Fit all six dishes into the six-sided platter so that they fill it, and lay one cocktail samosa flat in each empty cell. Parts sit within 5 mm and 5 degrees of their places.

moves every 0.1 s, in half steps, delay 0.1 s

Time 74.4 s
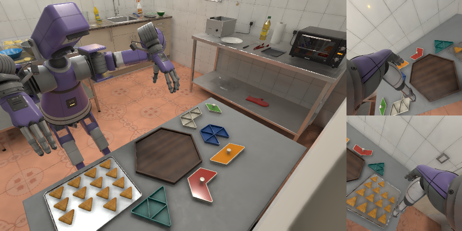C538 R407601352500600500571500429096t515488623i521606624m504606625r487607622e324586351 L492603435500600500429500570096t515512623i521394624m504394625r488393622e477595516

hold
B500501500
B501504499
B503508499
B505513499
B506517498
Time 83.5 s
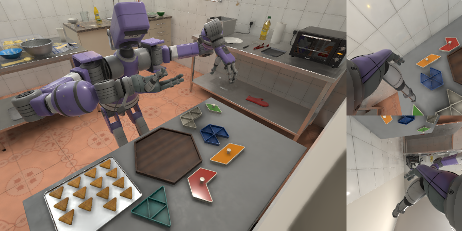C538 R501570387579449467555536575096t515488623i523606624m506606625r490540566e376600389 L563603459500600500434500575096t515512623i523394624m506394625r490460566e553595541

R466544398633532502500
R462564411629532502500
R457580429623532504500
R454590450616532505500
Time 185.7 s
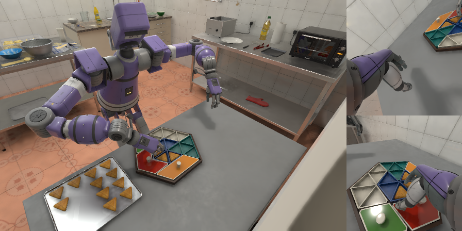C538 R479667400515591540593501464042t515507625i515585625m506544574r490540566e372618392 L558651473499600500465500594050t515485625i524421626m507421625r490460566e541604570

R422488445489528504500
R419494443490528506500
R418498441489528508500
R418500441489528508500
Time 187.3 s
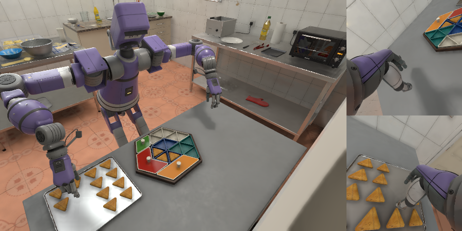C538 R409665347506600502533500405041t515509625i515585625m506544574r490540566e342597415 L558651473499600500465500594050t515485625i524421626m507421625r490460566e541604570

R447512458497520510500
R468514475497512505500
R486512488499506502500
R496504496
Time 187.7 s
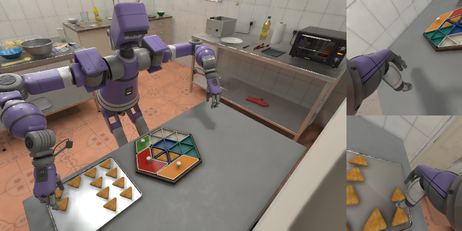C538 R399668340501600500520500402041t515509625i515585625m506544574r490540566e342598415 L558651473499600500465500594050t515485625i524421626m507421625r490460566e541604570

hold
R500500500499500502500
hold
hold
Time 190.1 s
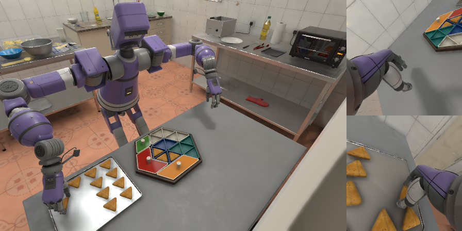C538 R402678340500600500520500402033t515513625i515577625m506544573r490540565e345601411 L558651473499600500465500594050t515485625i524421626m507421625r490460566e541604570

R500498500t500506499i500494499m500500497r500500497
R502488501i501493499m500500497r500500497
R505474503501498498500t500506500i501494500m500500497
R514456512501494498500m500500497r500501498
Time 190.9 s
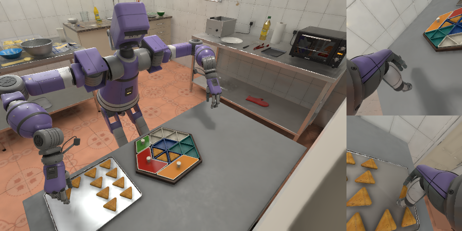C538 R410665347504600501529500404031t515514625i515575626m506544566r490541559e343598414 L558651473499600500465500594050t515485625i524421626m507421625r490460566e541604570

R577486561505476489500
R582492564506474488500
R581498566505474489500t500507499i500494499r500501499
R580500563505474489500
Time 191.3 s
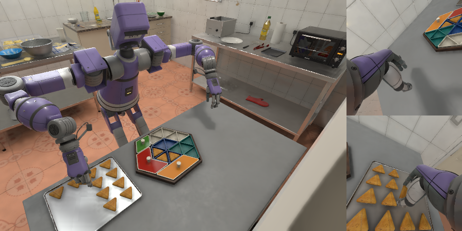C538 R427662360510599506546500411030t515515625i515575626m506544566r490541559e344600412 L558651473499600500465500594050t515485625i524421626m507421625r490460566e541604570

R582502564507474490500
R580502563507476490500
R580500563507476490500
R583500567509474491500
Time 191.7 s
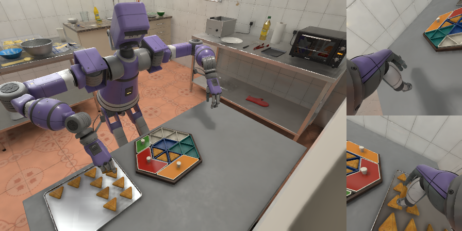C538 R445662374516598512562500421029t515516624i515575625m506544566r490542558e351605405 L558651473499600500465500594050t515485625i524421626m507421625r490460566e541604570

R582500564509474491500
R582500564509474491500
R580502563508474493500
R582502564508474493500e564530463
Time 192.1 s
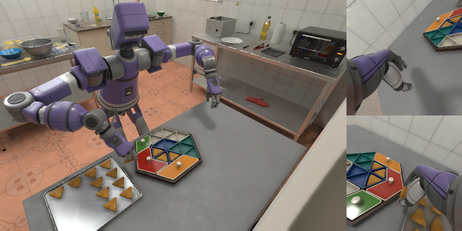C538 R463662389518596522576500435028t515516624i515574625m506544566r490542558e362613397 L558651473500600500465500594050t515485625i524421626m507421625r490460566e541604570

R582500564509476491500
R584498565511474492500
R582500564510474494500
R583502562510474494500
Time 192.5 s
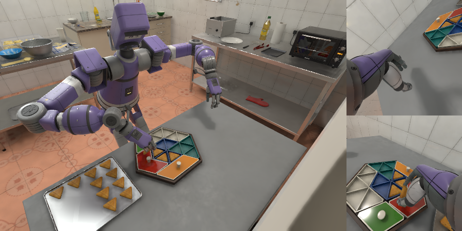C538 R481662403518593532587500451028t515516624i515574625m506544566r490542558e378620390 L558651473500600500465500594050t515485625i524421626m507421625r490460566e541604570

R581504561509476496500
R572514557509478496500e581524490
R560524546508482497500
R537526528505490498500
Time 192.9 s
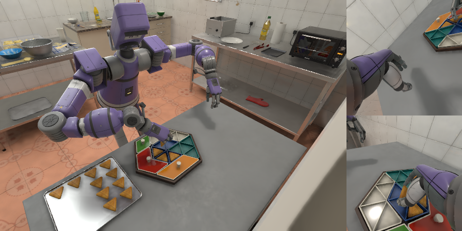C538 R497664416514590541594500467028t515516624i515574625m506544566r490542558e395626388 L558651473500600500465500594050t515485625i524421626m507421625r490460566e541604570

R515528514503496499500
R504526504501498498500
R502522501
R500518500
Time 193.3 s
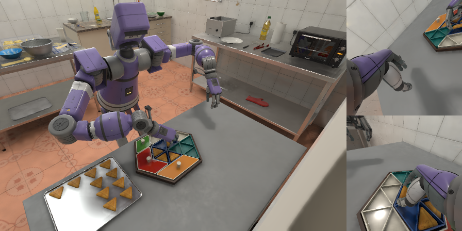C538 R501670419513589544596500471028t515516624i515574625m506544566r490542558e398629389 L558651473499600500465500594050t515485625i524421626m507421625r490460566e541604570

R500516500
R498510499
Ri501493499
hold
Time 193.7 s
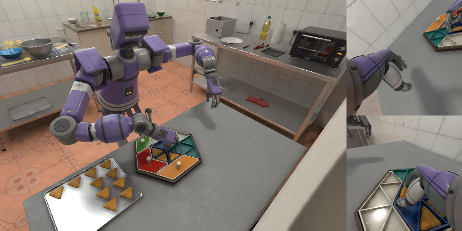C538 R501673419513589544596500471028t515516624i515574625m506544566r490542558e397630389 L558651473499600500465500594050t515485625i524421626m507421625r490460566e541604570

hold
hold
Rt500503500i500497500
Rt500501500i500501500
Rt500499500
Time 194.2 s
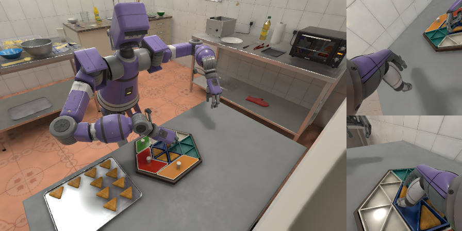C538 R501673419513589544596500471029t515516624i515575625m506544566r490542558e397630389 L558651473499600500465500594050t515485625i524421626m507421625r490460566e541604570

Rt500498500i500502500
Rt500497500i500502500
Rt500497500i500503500
Rt500495500i500508500m500500503r500499503
Ri500509500m500500505r500499505
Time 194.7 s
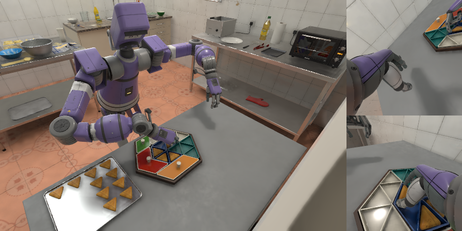C538 R501673419513589544596500471035t515512624i515578625m506544567r490542559e397630389 L558651473499600500465500594050t515485625i524421626m507421625r490460566e541604570

Rt500498500i499508500m500500506r500499505
Ri500502500m500500504r500499504
R496498498i500499500
R488492492497500501500i500498500m500500501
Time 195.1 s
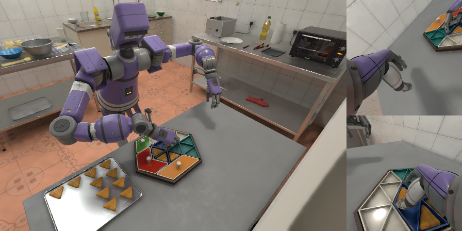C538 R500673419513589544596500471040t515510624i515585625m506544573r490540565e397630389 L558651473499600500465500594050t515485625i524421626m507421625r490460566e541604570

R470486480496500500500m500500501r500500501
R446486468493500501500
R429490459492500503500
R415494450489502504500
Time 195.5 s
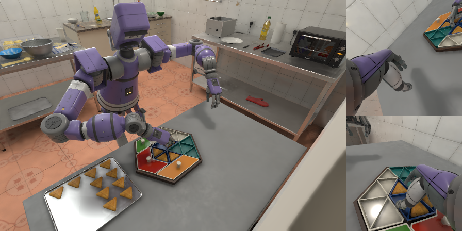C538 R490670413512591539596500470039t515510624i515584625m506544574r490540566e386625389 L558651473499600500465500594050t515485625i524421626m507421625r490460566e541604570

R410496448488502505500
R408498447488500505500
R408500447488500505500
R410500448489500504500
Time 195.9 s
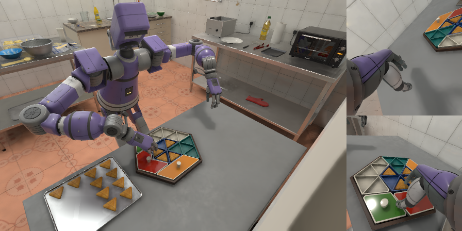C538 R470670401510595530595500469039t515510624i515584625m506544574r490540566e368617394 L558651473499600500465500594050t515485625i524421626m507421625r490460566e541604570

R406500446489500504500
R410500448488500505500
R406500446488500505500
R406500446488500505500
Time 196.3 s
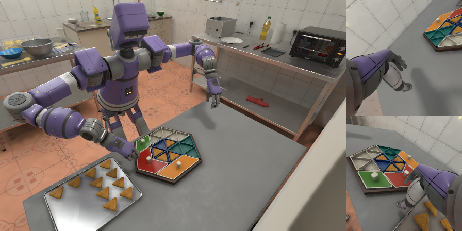C538 R450670389507597522595500469039t515510624i515584625m506544574r490540566e353608403 L558651473499600500465500594050t515485625i524421626m507421625r490460566e541604570

R406500446488500505500
R409500445487500504500
R411500446487500504500e464472540
R408500447489500504500e469480538
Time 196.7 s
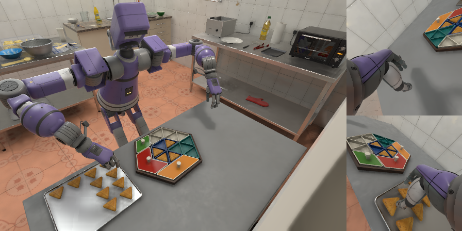C538 R430670377504599513595500469039t515510624i515584625m506544574r490540566e344600412 L558651473499600500465500594050t515485625i524421626m507421625r490460566e541604570

R408500447489500504500
R410502448488500505500
R417504451488500505500
R422506454489500504500
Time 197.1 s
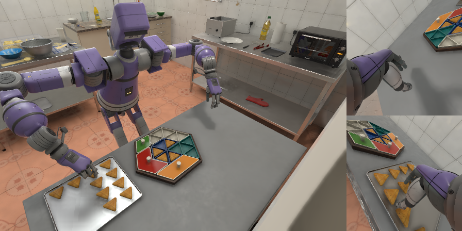C538 R411670365502600505595500469039t515510624i515584625m506544574r490540566e339596419 L558651473499600500465500594050t515485625i524421626m507421625r490460566e541604570

R438510464492500503500
R458512477494500504500
R479510487
R493504496
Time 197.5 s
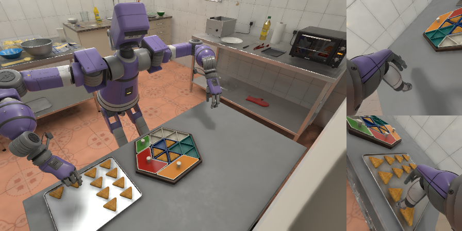C538 R401672360500600500595500469039t515510624i515584625m506544574r490540566e338596420 L558651473499600500465500594050t515485625i524421626m507421625r490460566e541604570

hold
R500500500
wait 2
R500506500
R500512500
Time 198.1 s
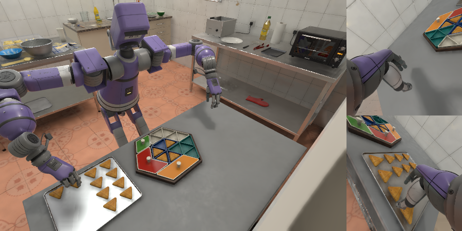C538 R401673360500600500595500469039t515510624i515584625m506544574r490540566e338596420 L558651473499600500465500594050t515485625i524421626m507421625r490460566e541604570

R500520500
R500524500
R500522500
R502516501
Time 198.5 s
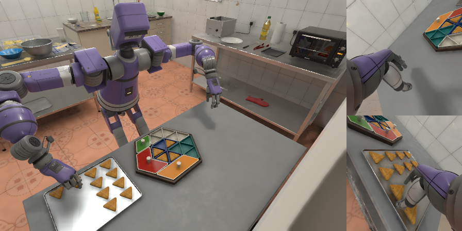C538 R400677360500600500595500469039t515510624i515584625m506544574r490540566e339597419 L558651473499600500465500594050t515485625i524421626m507421625r490460566e541604570

R500508500
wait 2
R500500500t500502500i500497500
Rt500505500i500495500
Ri500495500
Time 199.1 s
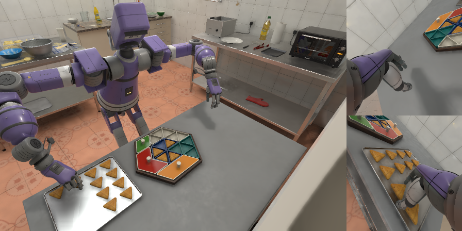C538 R401678360500600500595500469038t515511624i515582625m506544574r490540566e339598419 L558651473499600500465500594050t515485625i524421626m507421625r490460566e541604570

Rt500504500i500495500
Rt500499500i500499500
Rt501504500i501496500m500500499r500500499
Rt501505500i501495500m500500497r500500497
Rt500506500i500494500
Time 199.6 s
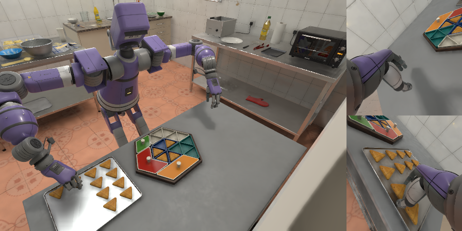C538 R401678360500600500595500469033t515514624i515579626m506544573r490540565e339598419 L558651473499600500465500594050t515485625i524421626m507421625r490460566e541604570

R500498500t500506499i500494499m500500497r500500497
R500490500t500506499i501493499m500500497r500500497
R505476503i501493499m500500497
R522456509497502501500t500506500m500500497r500501498
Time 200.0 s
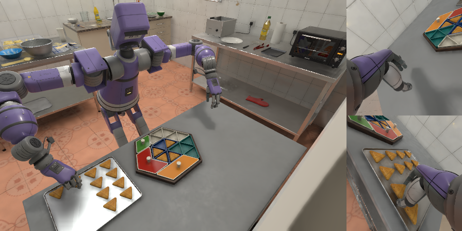C538 R401676360500600500595500468031t515515624i515577625m506544569r490540561e339597419 L558651473499600500465500594050t515485625i524421626m507421625r490460566e541604570

R540442518495502502500
R562448529492500503500
R580462536492500503500e503498495
R591478542490500502500e513510479
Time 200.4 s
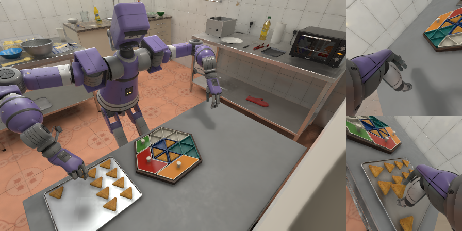C538 R413665365498600495595500468030t515515624i515576625m506544567r490541560e339594420 L558651473500600500465500594050t515485625i524421626m507421625r490460566e541604570

R599488543489500504500e522516466
R600496546489500504500e529528456
R598500545489502504500
R599498543487502503500
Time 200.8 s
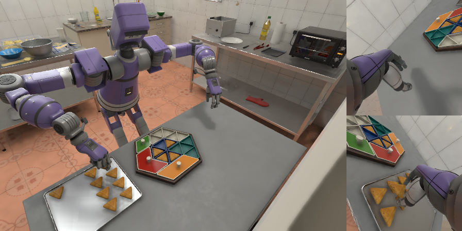C538 R434664375495599487595500468029t515516624i515576625m506544567r490541560e345600411 L558651473500600500465500594050t515485625i524421626m507421625r490460566e541604570

R597500542487502503500t500507499r500501499
R599500543487500503500
R599500543487500503500
R598502545489502504500
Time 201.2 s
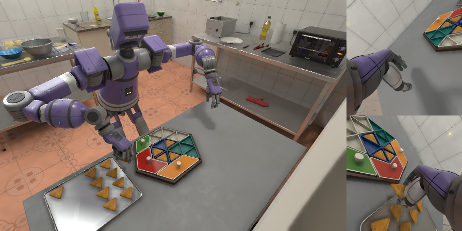C538 R456664384492597478594500467028t515517624i515576625m506544567r490542559e361613397 L558651473500600500465500594050t515485625i524421626m507421625r490460566e541604570

R596500544489502504500e620556449
R598500545487500504500e631550458
R600500546487500504500e638544471
R600500546489500504500e640540485
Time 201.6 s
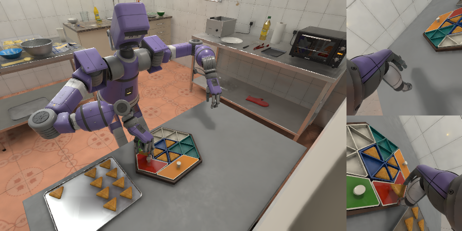C538 R477664393489595469594500466028t515517624i515576625m506544567r490542559e389624388 L558651473500600500465500594050t515485625i524421626m507421625r490460566e541604570

R596502544489500504500e636530497
R596502546488500505500e633520507
R594502545487500504500e628512518
R587508540489500504500
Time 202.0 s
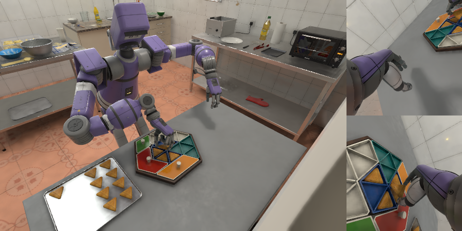C538 R498664402486591461594500466027t515518624i515576625m506544567r490542559e418629390 L558651473500600500465500594050t515485625i524421626m507421625r490460566e541604570

R574516535492500503500t501505500i500494500
R547520522
R518524509498498499500
R502526501
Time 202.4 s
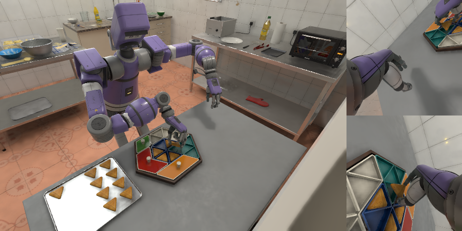C538 R508668407484589458594500466027t516518625i515575626m506544567r490542559e430632394 L558651473499600500465500594050t515485625i524421626m507421625r490460566e541604570

R498526499
R500520500
R500516500
hold
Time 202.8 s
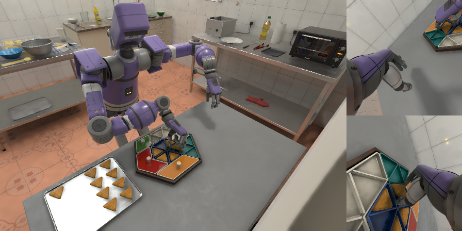C538 R508672407485589458594500466027t516518625i515575626m506544567r490542559e429634395 L558651473499600500465500594050t515485625i524421626m507421625r490460566e541604570

R498504499
hold
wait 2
Rt500502500i500497500
Rt501500500i500499500
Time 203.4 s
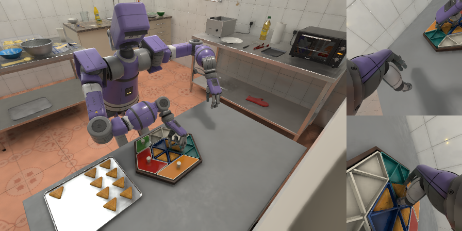C538 R508673407485589458594500466027t515518625i515575626m506544567r490542559e429634395 L558651473499600500465500594050t515485625i524421626m507421625r490460566e541604570

Rt500499500i500501500
Rt500498500i500502500
Rt500497500i500502500
Rt500496500i500503500
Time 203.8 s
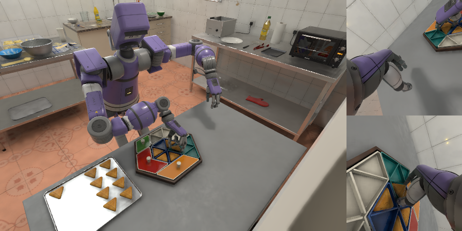C538 R508673407485589458594500466028t515517624i515578626m506544567r490542559e429634395 L558651473499600500465500594050t515485625i524421626m507421625r490460566e541604570

Rt501490500i501508500m500500503r500499503
Rt501489500i501508499m500500505r500499505
Rt501491499i501508499m500500505r500499505
Rt500499500m500500504r500499504
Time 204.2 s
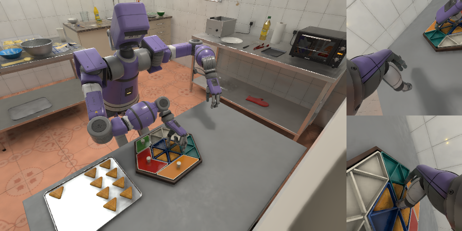C538 R508673407485589458594500466043t516507624i516586625m506543571r490541563e429634395 L558651473499600500465500594050t515485625i524421626m507421625r490460566e541604570

R498494499t500503500i500499500
R493482496i499497500
R475472487500494500500m500500501
R447468476503486499500e432472470
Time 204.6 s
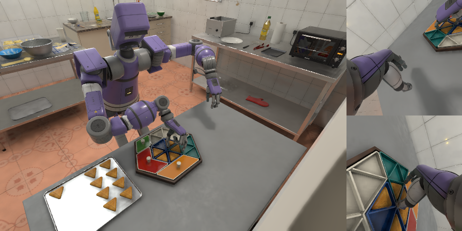C538 R506670406486589457595500468039t516510624i515584625m506543574r490540566e426633393 L558651473499600500465500594050t515485625i524421626m507421625r490460566e541604570

R422472463504480500500e393468464
R405480457505478498500e364468472
R400490454505476498500e348466486
R396496452507474499500
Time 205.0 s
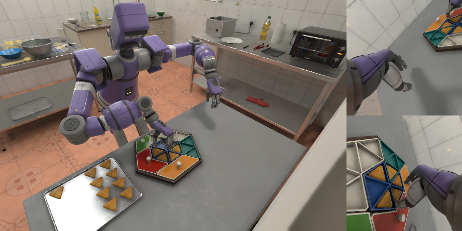C538 R487665397494591458599500484039t516510624i515584625m506543574r490540566e399626387 L558651473499600500465500594050t515485625i524421626m507421625r490460566e541604570

R395498451506474501500
R395502451506474501500
R397500450506474501500
R397500450506474501500
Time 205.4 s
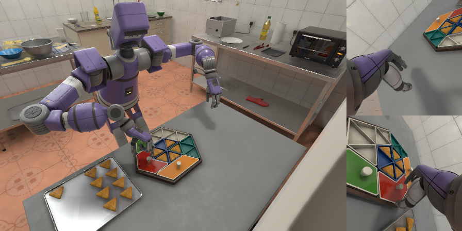C538 R465665387501593462600500504039t516510624i515584625m506543574r490540566e367615394 L558651473499600500465500594050t515485625i524421626m507421625r490460566e541604570

R397500450506474501500
R396500449506474501500
R396500449506474501500
R396500449506474501500
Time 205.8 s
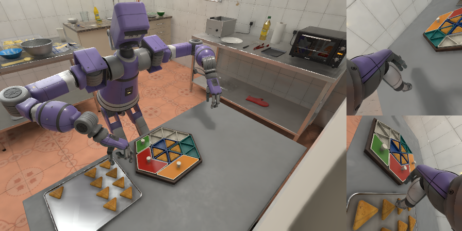C538 R443665377507594467597500523039t516510624i515584625m506543574r490540566e348604407 L558651473499600500465500594050t515485625i524421626m507421625r490460566e541604570

R397500450505474503500
R398500453507474504500e478488527
R400500454507472504500e484500519
R401498452505472503500
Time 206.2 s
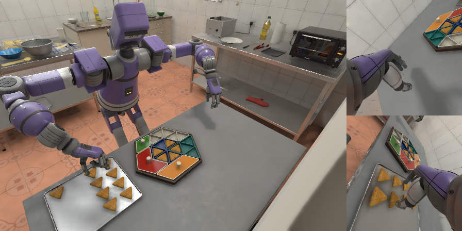C538 R421665366512596473591500541039t516510624i515584625m506543574r490540566e342600414 L558651473499600500465500594050t515485625i524421626m507421625r490460566e541604570

R401500452505472503500
R400504454505474503500
R407506458504476504500
R413510459504476504500
